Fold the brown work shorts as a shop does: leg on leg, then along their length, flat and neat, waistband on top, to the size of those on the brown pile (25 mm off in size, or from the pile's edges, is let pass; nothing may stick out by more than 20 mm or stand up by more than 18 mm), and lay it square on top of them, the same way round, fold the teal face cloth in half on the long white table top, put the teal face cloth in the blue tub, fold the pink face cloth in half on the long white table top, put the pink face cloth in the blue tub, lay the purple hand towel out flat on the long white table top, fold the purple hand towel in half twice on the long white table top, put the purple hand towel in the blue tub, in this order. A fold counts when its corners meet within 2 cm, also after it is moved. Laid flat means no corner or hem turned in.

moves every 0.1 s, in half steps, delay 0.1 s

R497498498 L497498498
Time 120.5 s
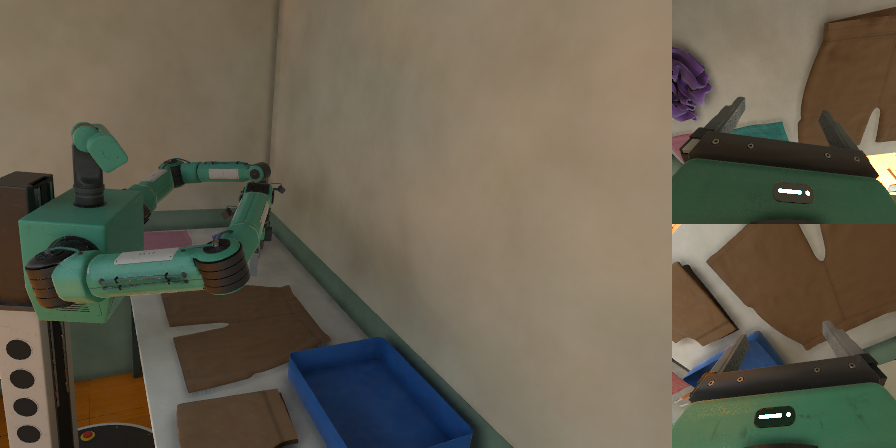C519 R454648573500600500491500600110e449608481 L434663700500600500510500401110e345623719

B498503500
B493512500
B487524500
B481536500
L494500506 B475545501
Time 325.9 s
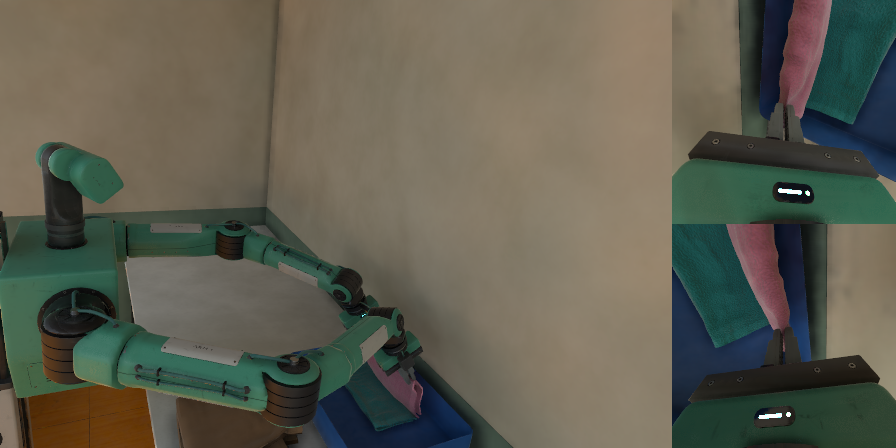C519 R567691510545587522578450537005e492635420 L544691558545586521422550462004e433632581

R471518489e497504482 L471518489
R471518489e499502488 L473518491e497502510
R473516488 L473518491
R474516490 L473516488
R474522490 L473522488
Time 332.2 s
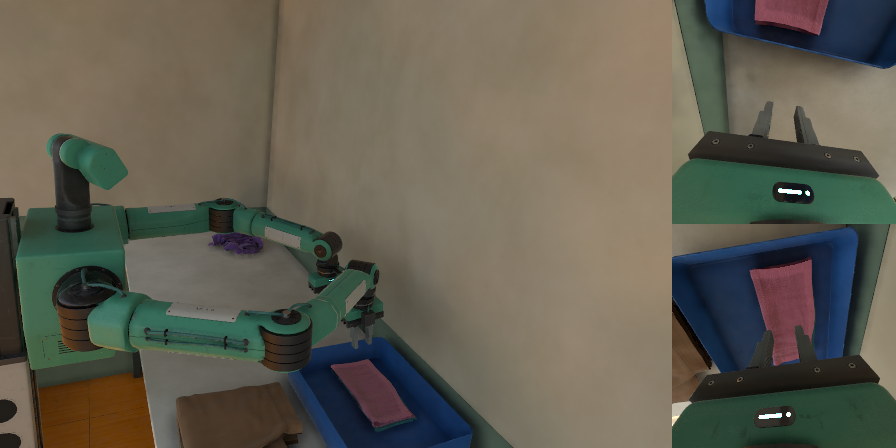C519 R534681541513599507588486546032e484627458 L509681588512599507413514453031e415626624

B509562513
B509565513
B510568514
B510570514
B510571514
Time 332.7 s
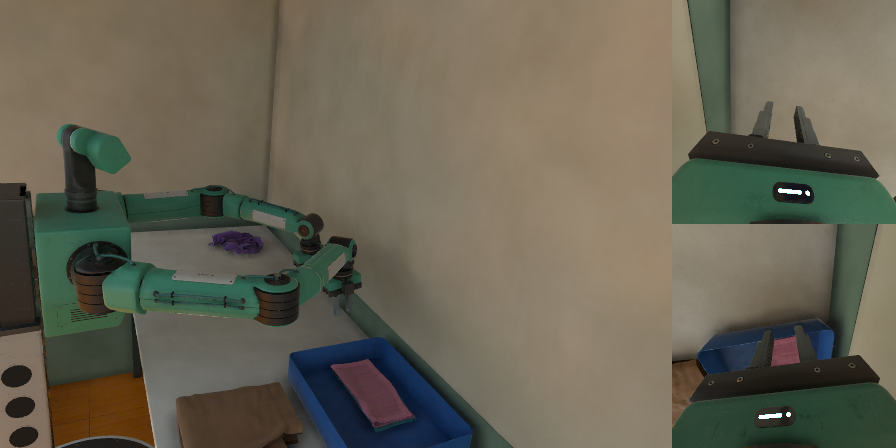C519 R520681584512599507585486550032e474627500 L493681630512599508415514449031e396626661

B510572514
B510572515
B510571515
B510570514
B510568513
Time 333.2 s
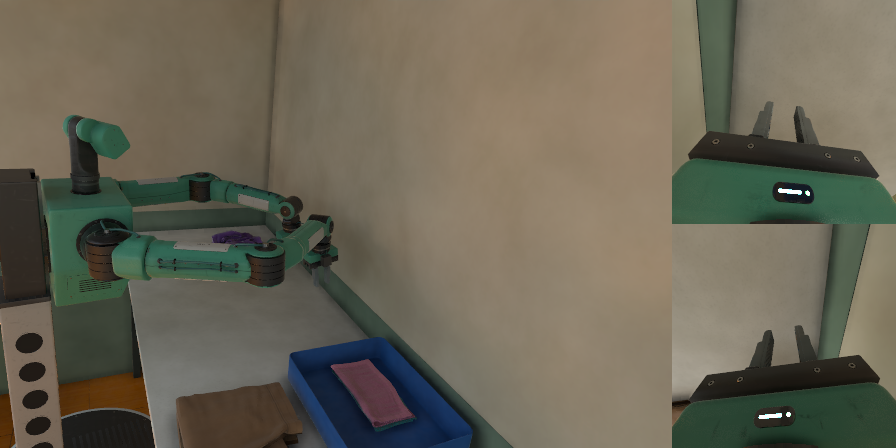C519 R503681627512599508583486555032e463627535 L474681670512599508418514445031e379626693

B509566513
B509562513
B508559512
B508555511
B507550510
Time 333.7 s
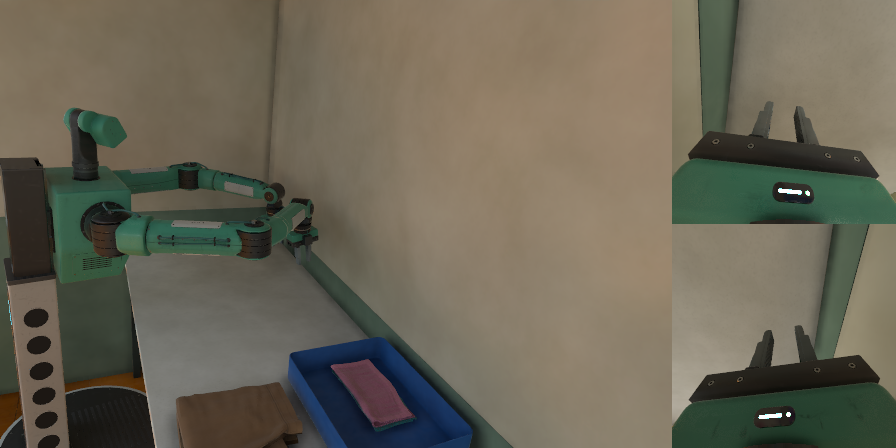C519 R483681671512599508580486559032e447627581 L452681713511599509421514440031e353626734

B507544509
B506539508
B505534507
B504528506
B503521505
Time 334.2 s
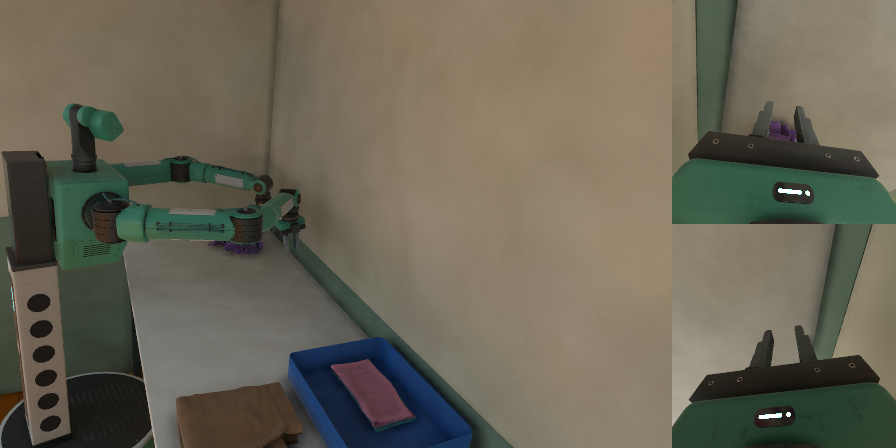C519 R470681697512599509578486561032e438627603 L438681738511599509423514438031e340626753

B502514503
B501507501
hold
hold
hold
